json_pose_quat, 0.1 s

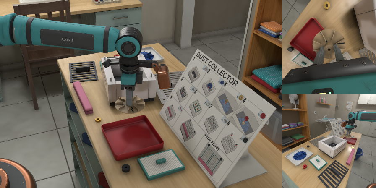R 530 -519 125, 0 1 -100, 77 64 1, 31. Camera -144 -1240 775, 60 59 -54, 70 -71 1
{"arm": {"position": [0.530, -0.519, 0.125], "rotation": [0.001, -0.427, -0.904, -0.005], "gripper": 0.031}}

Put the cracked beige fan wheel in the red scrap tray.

{"arm": {"position": [0.489, -0.566, 0.085], "rotation": [-0.001, -0.455, -0.890, 0.000], "gripper": 0.021}}
